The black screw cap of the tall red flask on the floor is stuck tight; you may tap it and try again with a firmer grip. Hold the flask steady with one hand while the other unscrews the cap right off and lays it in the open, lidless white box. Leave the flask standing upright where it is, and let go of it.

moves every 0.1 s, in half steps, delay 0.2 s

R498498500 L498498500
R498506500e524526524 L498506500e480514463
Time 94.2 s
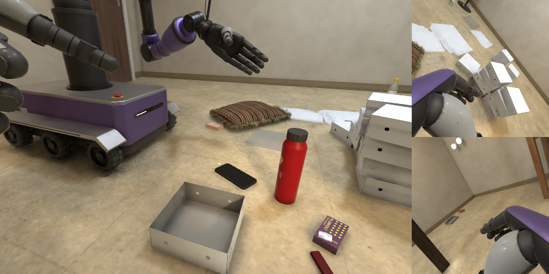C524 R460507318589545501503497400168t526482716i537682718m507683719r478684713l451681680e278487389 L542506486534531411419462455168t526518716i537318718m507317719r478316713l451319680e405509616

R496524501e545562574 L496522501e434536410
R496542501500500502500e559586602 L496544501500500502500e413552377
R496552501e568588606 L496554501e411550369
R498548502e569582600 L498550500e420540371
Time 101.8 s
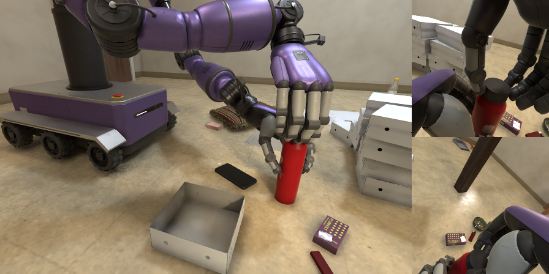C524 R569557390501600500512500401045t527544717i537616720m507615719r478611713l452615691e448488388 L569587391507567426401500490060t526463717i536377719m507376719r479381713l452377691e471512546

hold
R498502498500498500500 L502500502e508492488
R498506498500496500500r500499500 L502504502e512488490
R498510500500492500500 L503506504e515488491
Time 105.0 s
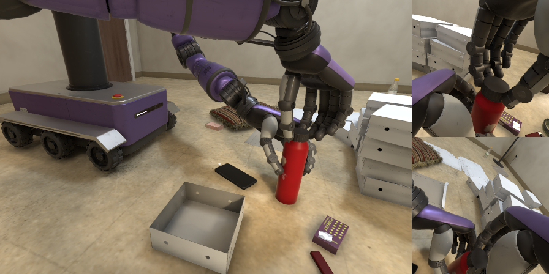C524 R569557390501600498579500561044t527546717i537617720m506616719r478609713l451613691e429472334 L570588390507567426401500490059t528461717i537377720m507375720r479383713l452380691e474510546

R501496494500450502500t497539487
R503494493498460502500
R503494495498482502500
hold
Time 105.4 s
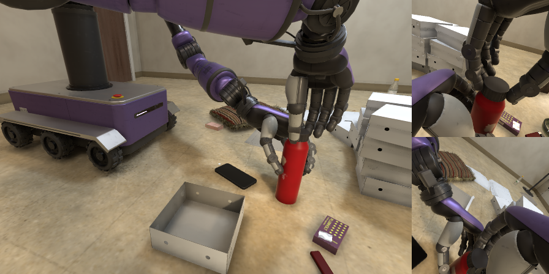C524 R569557390501600500551499586044t525547717i537617720m506617719r478609713l451613691e438468340 L570588390507567426401499490059t528461717i537377720m507375720r479383713l452380691e474510546

Rt498538488
hold
R498498500500500500500
hold
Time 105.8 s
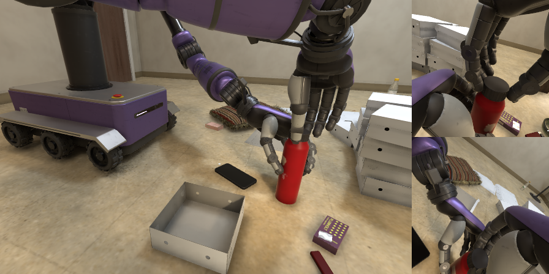C524 R569557390500600500550500587044t524547717i537617720m506617719r478609713l451613691e439468341 L570588390507567426400499490059t528461717i537377720m507375720r479383713l452380691e475510546

hold
Rt499538488i499474492 Lt494462490i499526493m501517495r500506498
R498498500500500500500
hold
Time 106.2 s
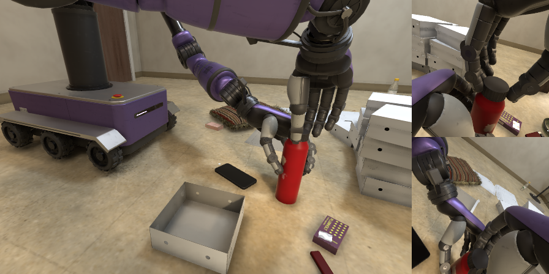C524 R568557390500600501550499587044t523547717i538617720m506617719r478609713l451613691e439468341 L570588390507567426400499490059t527461717i537377720m507375720r478383713l452380691e475510546

hold
Rt500537488m502484495 Lt493462489m501517495r500503500
hold
R498498500500500500500
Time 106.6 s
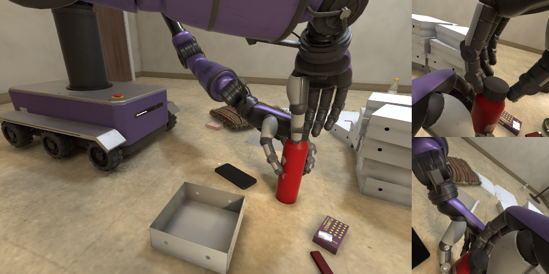C524 R568557391501600501550499587044t520547717i539616720m506618720r478609713l451613691e439469341 L570588391507567426400499490059t527461717i537377720m507375720r478385712l452380691e475510546

Lr500501500
hold
hold
Rt503536489i498478493m501485495
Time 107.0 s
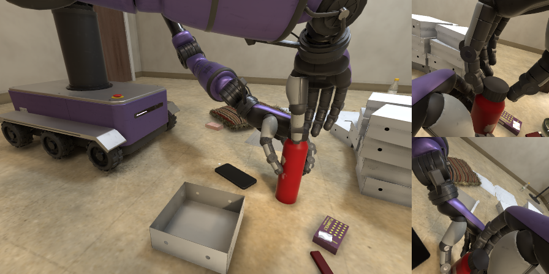C524 R568557391501600501550498587044t518547716i539615720m507619720r478609713l451613691e438469340 L570588391507567426401499490059t527461717i537378720m507375720r478385713l452380691e475510546

R505496495498502500500t501518496i499489497m500493498
R509494490496504501500t500499500i499500500m500499500
R507492493t500498500i500502500m500501500r500502500l500502500
R505492493498504500500t499498500i500503500m500503500r500504500l500504500
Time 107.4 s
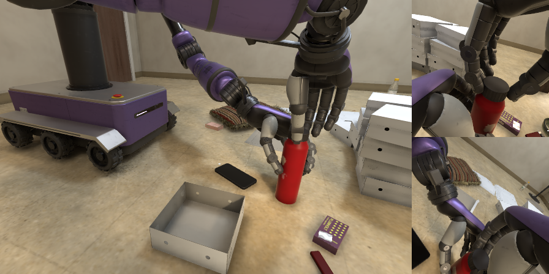C524 R568557390500600501551499586046t519546717i539616720m507619720r478609713l451613691e439468341 L570588390507567426400499490059t527461717i537377720m507375720r478385713l452380691e475510546

Rt499497500i500502500m500504500r500505500l500505500
R502494498500504498500t502492500i499507499m500508500r500513500l500514500
R502494500500506498500t505492501i498508499m500506500r500515500l500515500
R500496498500512500500t506495501i497508499
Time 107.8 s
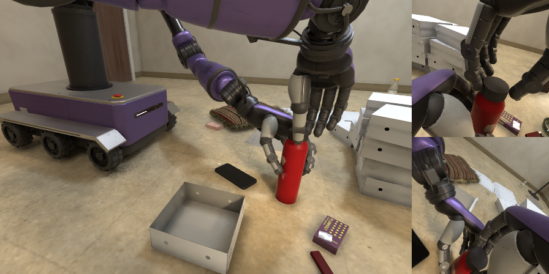C524 R569557390500600500553500585055t518542717i539622720m507624720r478616713l451620691e439468340 L569588391507567426400499490059t526461717i537378720m507375720r478385713l452380691e475510546

R498498500500528500500t505498501i498502500
R496500501500546498500t503500500i499499500
R496498503500552498500i500498500e462532488
R498498502500550498500
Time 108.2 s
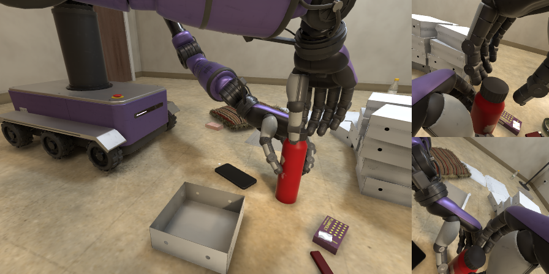C524 R569556389500600499570501571066t525536718i537628719m507628720r478628713l451631691e433470336 L569587391507567426401499490059t526461717i537378720m507375720r478384713l452380691e475511547

R498498502502548498500t501500500i500499500
R497498505502548498500
R497500505500550498500
R497502505498552500500
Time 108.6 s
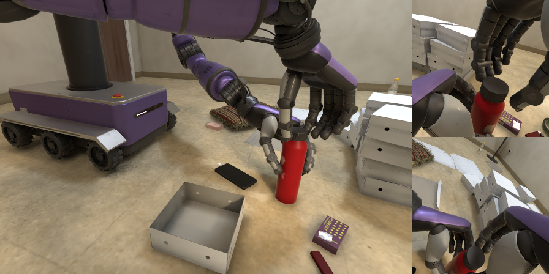C524 R569556389500600500593500537065t526536717i537627719m507628720r478628713l451631691e425475333 L569587391507567426400499490059t526461717i537378720m507375720r478384713l452380691e475511547

R499500504498552500500
R501500504498554500500
R499500504496562501500
R499500504496568503500e535536573
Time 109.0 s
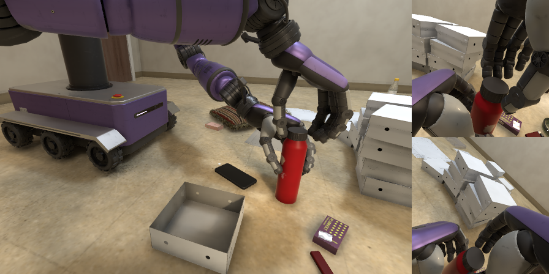C524 R569556389501600502600499494065t526536717i537627719m507628720r478628713l451631691e422484339 L569587391507567426400499490059t526461717i537378720m507375720r478384713l452380691e475511547

R501500506496576503500
R501502504495586505500e568522614
R499502506495592505500
R501498506493594505500e594494638
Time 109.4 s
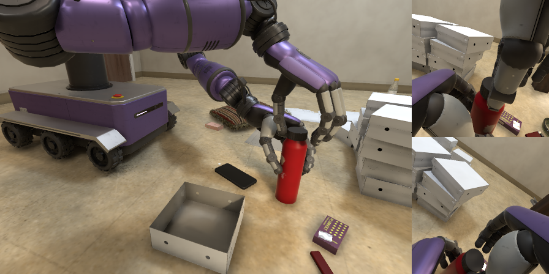C524 R569556389502600503578500437065t526536717i537627719m507628720r478628713l451631691e429492356 L569587391507567426401499490059t526461717i537378720m507375720r478384713l452380691e475511547

R499500508493588507500
R501498506493570507500t501501500
R499496504493550505500t501502500
R499496504494524503500
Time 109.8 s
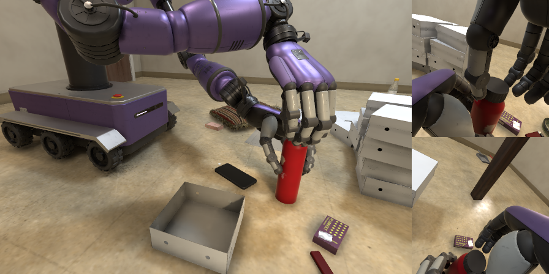C524 R569556389502600502522502403065t526536718i537627719m507628720r478628713l451631691e444490381 L569587391507567426401499490059t526461717i537378720m507375720r478384713l452380691e475511547

hold
hold
hold
R499498504t499500500i500495500m500494499r500495500l500494500
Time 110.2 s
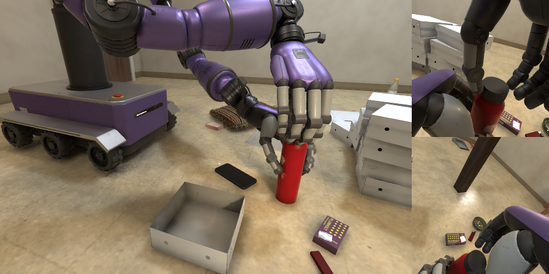C524 R569556389501600500512500401064t526537718i537627719m507628720r478628713l451631691e448488386 L569587391507567426401499490059t526461717i537378720m507375720r478384713l452380691e475511547

R499500508498498500500t500499500
R499500508500496500500i500495500m500494500r500495500l500494500
R499498504500496500500i500495500m500496500r500495500l500494500
Ri500495500m500496500r500495500
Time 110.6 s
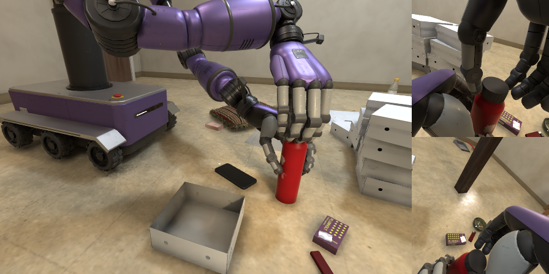C524 R569556391501600499513499401059t526536718i537622719m507622719r478623713l451625691e448488387 L569587391507567426401499490059t526461717i537378720m507375720r478384713l452380691e475511547

R500498500500496500500i500495500m500495500r500495500l501495500
R500500498500494500500i500495500m500495500r500495500l501495500
R498500500500488500500i500501500m500495500r500495500l500495500
R500498500500472500500m500495500r500495500l500495500e482506466 Lt495462490m500518494r501502500
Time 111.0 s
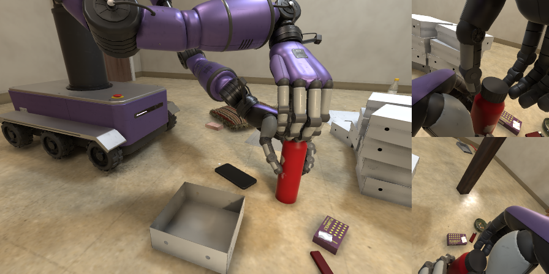C524 R569556390501600499517499401054t526536718i537617720m507616719r478617713l452619691e447488386 L569587391507567426401499490059t526461717i537378720m507375720r478384713l452380691e475511547

R500498500502452500500i500502500m500495500r500495500l500496500
R500498498502430500500t500505500i500497500m500500499r500497500l500498500
R498500500502412500500t500512499i500493499m500500499e431512392 Lr501500500
R498498500504406499500t501519497i500489498m500498499
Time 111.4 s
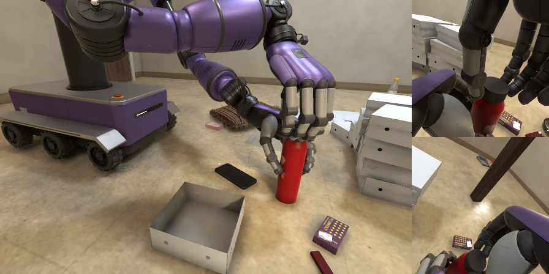C524 R569556390500600498550498413052t526536718i537618720m507612719r478611713l452614691e439491372 L570587391507567426401499490059t526461717i537378720m507375719r478385713l452380691e475511547

R498496498506406499500t501521496i500488497m500495499
R498496498508412499500m500495498e449476401 Lt496461490i499525493r500502499
R498494498508422499500t501521496i499485497m500492498r500497500l500497500
R498496498508430499500t501521495
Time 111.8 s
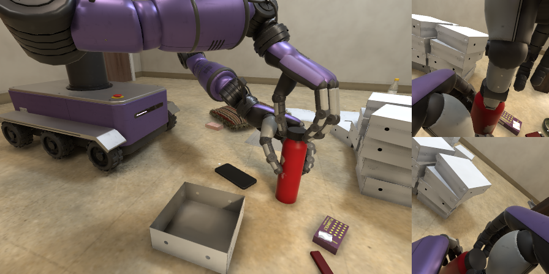C524 R569556391499600496595500468045t527543717i537616719m507613719r478610713l452614691e427487348 L569587391507567426401499490059t526462717i537378720m507375719r479384713l452380691e475511547

R497496496510438498500 Lr500504499
R497496496508444499500t500522495e496466462
R497496496508448499500
R497496496506450499500 Lr500502500
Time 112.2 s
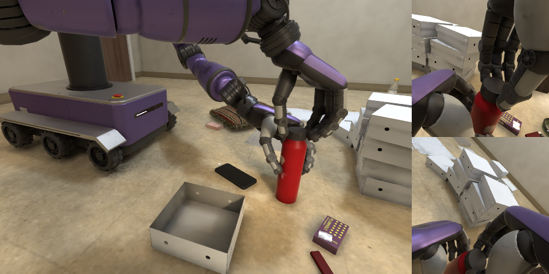C524 R569556391499600497598501520045t527542718i537616720m507611719r478608713l452611691e425479336 L569587391507567426401499490059t526462717i537379720m507376719r479385712l452380691e474511547

R497496496506450499500e525466494
R499496496504452501500
R501496494502454502500 Lr500501500
R499496496502452502500
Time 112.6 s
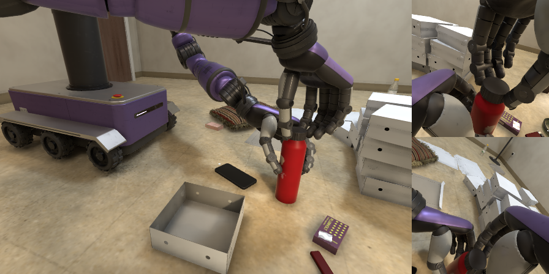C524 R569556391501600498582500557045t527542718i537616720m507612719r478607713l452611691e429471333 L569587391507567426401499490059t526462717i537379720m507376719r479385713l452380691e474511547

R499496496502450502500
R500496498500452502500
R500496500498472502500
R500496500498492502500
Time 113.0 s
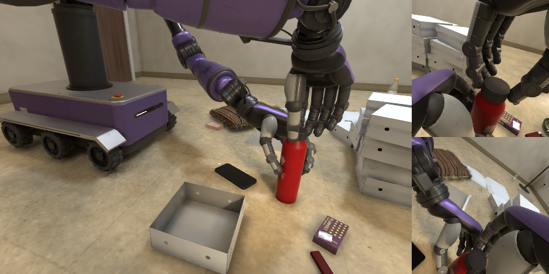C524 R569556391502600500553499585045t527543717i537616720m507612719r478607713l452611691e437468339 L569587391507567426401499490059t526462717i537379720m507376719r478385713l452380691e474510546

hold
hold
Rt500517497i500487497m501494498
R500496498500504502500t500506499i500495499m500498499
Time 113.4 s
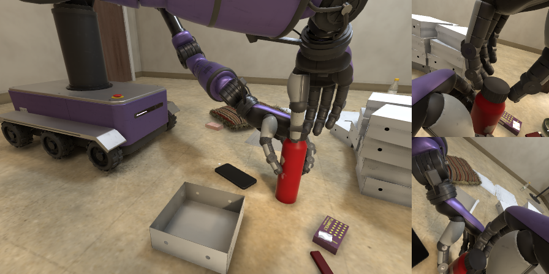C524 R569556391501600500550500587045t527543717i537616720m507612719r478607713l452611691e439467340 L569587391507567426401499490059t526462717i537379720m507376719r478385713l452380691e474510546

Rt500499500i500501500m500501500r500501500l500501500
R500496498498504500500t500498500i499502500m500502500r500502500l500502500
Rt500497500i499503500m500503500r500504500l500504500
R498498500500502500500t500496500i500504500m500504500r500505500l500505500
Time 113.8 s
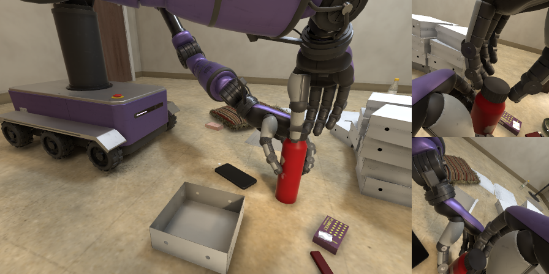C524 R569556391500600499552500585050t526541718i537619721m507614719r478609713l452612691e439467340 L569587391507567426401499490059t526462717i537379720m507376719r478385713l452380691e475510546

R498498500500506500500t500492500i500511499m500513500r500516500l500517500
R498500500500512500500t500496500i500510499r500516500l500517500e498506502
R498498500500528500500t500499500i500505499r500513500
R498498500500546500500t500502500i500499500
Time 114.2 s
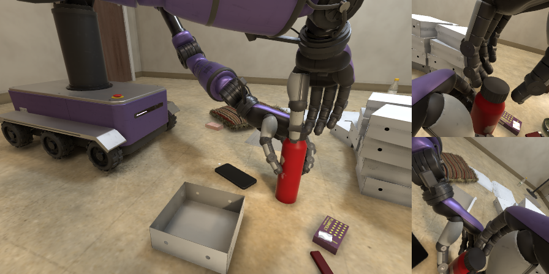C524 R569556390500600499556501583066t526534718i537628720m507625719r478623713l452627691e438467338 L569587391507567426401499490059t526462717i537379720m507376719r478385713l452380691e475511547

R498498500502552498500e462530488
R498498502501550496500
R496498503501550496500
R497498505500550498500
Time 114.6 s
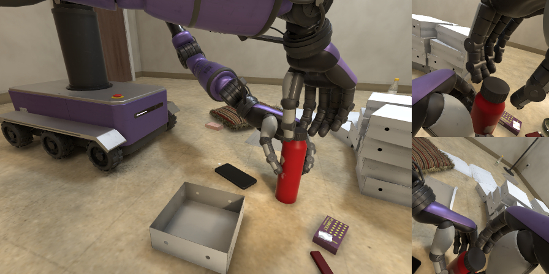C524 R569556390499600499583501555065t526536718i537627720m507627719r478628713l452631691e429471333 L569587391507567426400499490059t526462717i537379720m507376719r478385713l452380691e475510547

R499500504500550500500
R499500506500548500500
R497502505498550500500
R499500504496554501500
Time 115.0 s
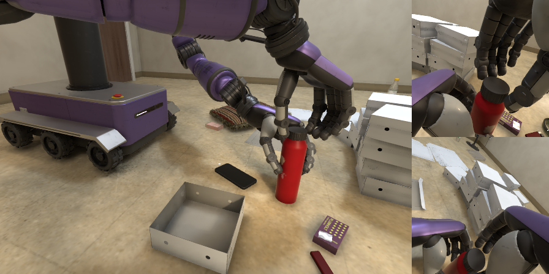C524 R569556390500600501599500512065t526536718i537627720m507628719r478628713l452631691e424477333 L569587391507567426400499490059t526462717i537379720m507376719r478385713l452380691e475510547

R501500504496560501500
R501500504496566501500
R501502504496574503500e549532587
R499502506497586505500
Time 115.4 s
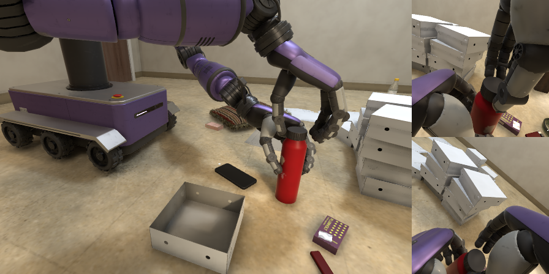C524 R569555390502600502595499469065t526536718i537627720m507628719r478628713l452631691e425486344 L569587391507567426400499490059t526462717i537379720m507376719r478385713l452380691e475510547

R501500504495594505500
R499500506495594507500e592498639
R499500506493588507500
R501498506493572505500
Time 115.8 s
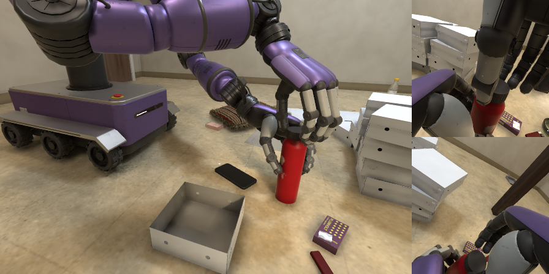C524 R569556390503600504543502410065t526536718i537627720m507628719r478628713l452631691e437491367 L569587391507567426401499490059t526462717i537379720m507376719r478385713l452380691e475511547

R499498508493552505500
R497500505493526505500
hold
hold
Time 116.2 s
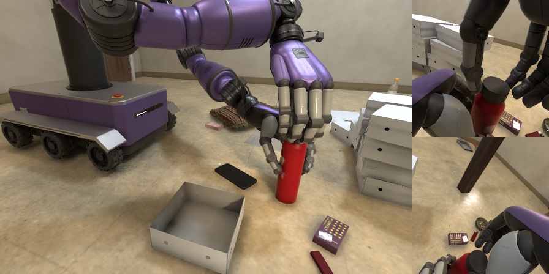C524 R569556391501600501511501401065t526536718i537627720m507628719r478628713l452631691e449486385 L569587391507567426401499490059t526462717i537379720m507376719r478385713l452380691e475511547

R498498500498498500500
R498498500
hold
R496500501
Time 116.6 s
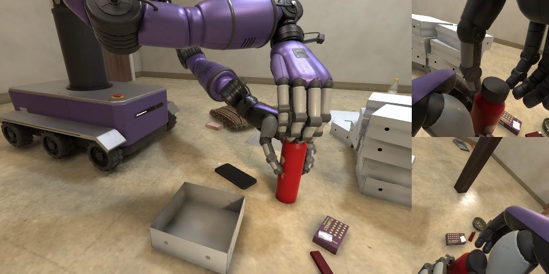C524 R569556391500600499512499401065t526536718i537627720m507628719r478628713l452631691e449486385 L569587391507567426401499490059t526462717i537379720m507376719r478385713l452380691e475511547

hold
hold
Rt500502500i500498500m500499500r500499500l500498500
R498498500t500506500i500494500m500495500r500495500l500494500
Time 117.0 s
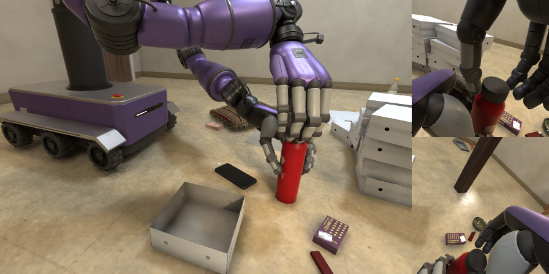C524 R569556391500600499512499401065t526536718i537627720m507628719r478628713l452631691e449486385 L569587391507567426401499490059t526462717i537379720m507376719r478385713l452380691e475511547

R496498501500498500500
R496498501500496500500t500505500i500494500m500495500r500495500l500494500
Rt500499500i500494500m500495500r500495500l500495500
R500498500500498500500i500494500m500495500r500495500l500495500
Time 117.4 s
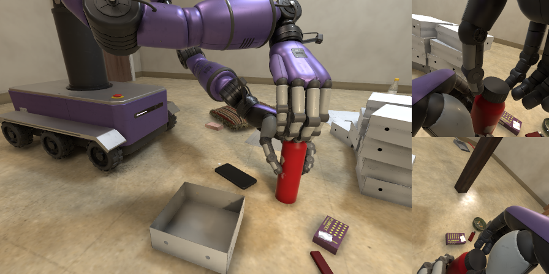C524 R568556391500600499513499401054t527542718i537621720m507623719r478623713l452625691e448487384 L569587391507567426400499490059t526462717i537379720m507376719r478385713l452380691e475511547

R500498500500496500500i500498500m500495500r500495500l500495500 Lt497461490
R498498500500494500500m500495500r500495500l500495500
R498498500500488500500m500495500r500495500l500495500
R500498500500472500500m500495500r500495500l500495500e482506466
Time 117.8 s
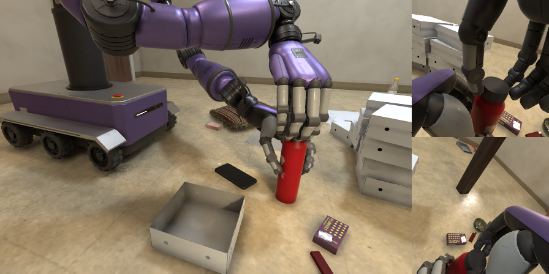C524 R568556391500600499516499401051t527540718i537618720m507616719r478617713l451619691e447487383 L569587391507567426401499490059t526462717i537379720m507376719r478385713l452380691e475511547

R500498500500452500500m500495500r500495500l500495500
R500498500502430500500t500506499i500496499m500499499l500497500
R500498500504412499500t500514498i500491498m500498499e433506390
R498498500504406499500t501522496i500487497m501497498
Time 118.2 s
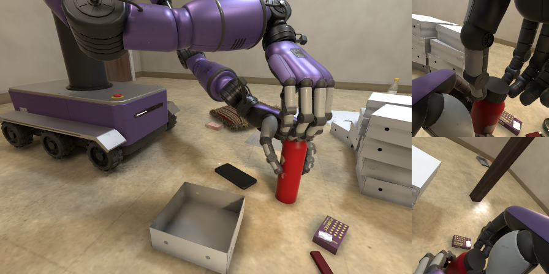C524 R568556391500600498550498413048t527540718i537618720m507611719r478611713l451613691e440490370 L570587391507567426401499490059t526462717i537379720m507376719r478385713l452380691e475511547

R498496500506406499500t502522495i499486497m501495498
R498496500508412499500t502523495i499484496m500493498r500498500l500499500e447474403
R498496498508422499500
R496498499508430499500m500493498
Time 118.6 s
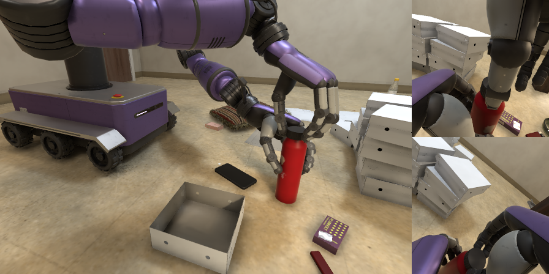C524 R569556391499600496595500468044t527544717i537618720m507612719r478610713l451613691e428485346 L569587391507567426401499490059t526462717i537379720m507376719r478385713l452380691e475511547

R496498499510436498500
R496498499508442499500
R498498498508448499500e506468475
R498498498506450499500e519460481
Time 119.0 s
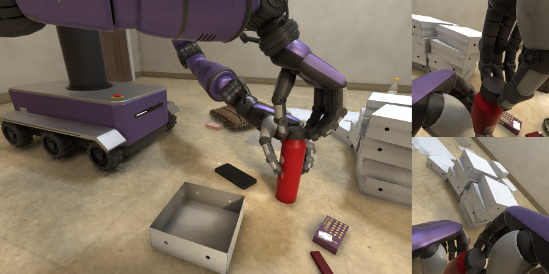C524 R568556391499600496598501520044t527544718i537617720m507611719r478608713l451612691e425476334 L569587391507567426401499490059t526462717i537379720m507376719r478385713l452380691e474511547

R497498496506450499500
R498498498506452501500
R498498498504454501500
R498498498502454502500
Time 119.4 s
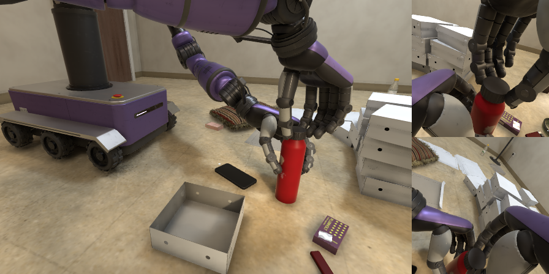C524 R568556391501600498582500558044t527544718i537618720m507611719r478608713l451612691e429468331 L569587391507567426401500490059t526463717i537379719m507376719r478385713l452380691e474511547

R498498498502452502500
R500496500500452502500
R498490502500470502500
R498482502
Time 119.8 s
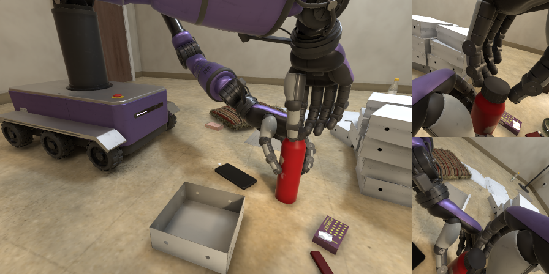C524 R568556390502600500553499585044t527544718i537618720m507611719r478608713l451612691e437466337 L569587391507567426401500490059t526463718i537380719m507376719r478385713l452380691e474511547

R500482500498502502500
hold
hold
hold
